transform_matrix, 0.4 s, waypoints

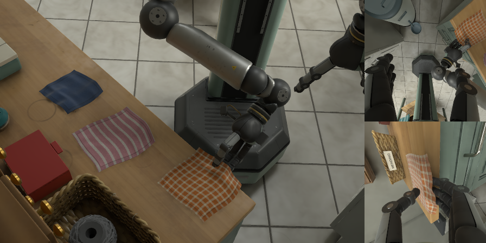R 597 -165 814, 63 -60 -49, -34 35 -87, 22, tips 0 -20 145, 23 19 147, 0 19 147, -23 19 147. L 557 53 1080, 0 0 -100, 0 -100 0, 126, tips 0 76 145, 23 -74 147, 0 -74 147, -23 -74 147. Camera 1133 -310 1740, -58 4 -81, 0 100 5
right matrix: -0.696 -0.336 0.634 0.597 -0.717 0.352 -0.601 -0.165 -0.021 -0.874 -0.486 0.814; gripper: 0.022; thumb: 0.000 -0.020 0.145; index: 0.023 0.019 0.147; middle: 0.000 0.019 0.147; ring: -0.023 0.019 0.147
left matrix: 1.000 0.000 -0.002 0.557 0.000 -1.000 0.001 0.053 -0.002 -0.001 -1.000 1.080; gripper: 0.126; thumb: 0.000 0.076 0.145; index: 0.023 -0.074 0.147; middle: 0.000 -0.074 0.147; ring: -0.023 -0.074 0.147

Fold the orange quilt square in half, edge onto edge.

right matrix: -0.697 -0.336 0.634 0.597 -0.717 0.352 -0.602 -0.166 -0.021 -0.874 -0.486 0.814; gripper: 0.018; thumb: 0.000 -0.018 0.145; index: 0.023 0.017 0.147; middle: 0.000 0.017 0.147; ring: -0.023 0.017 0.147
left matrix: 1.000 0.000 -0.002 0.557 0.000 -1.000 0.002 0.053 -0.002 -0.002 -1.000 1.080
